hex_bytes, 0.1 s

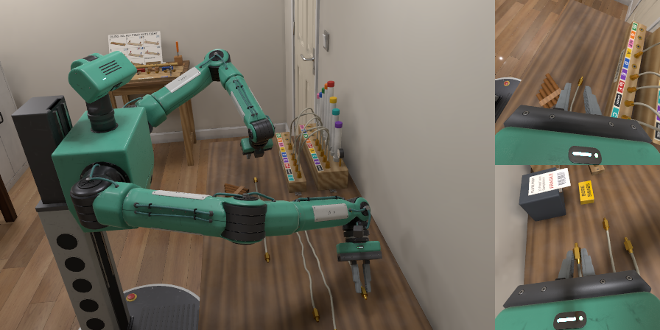R 257 851 811, 1 71 -70, -100 -1 -3, 15. L -26 755 1427, -17 77 62, 96 0 28, 26. Base. Camera 921, -3 49 87, 100 6 0

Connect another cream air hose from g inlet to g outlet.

7897DA78E8258037D4FFD7FE7FF7FD800800800C338057D27DC
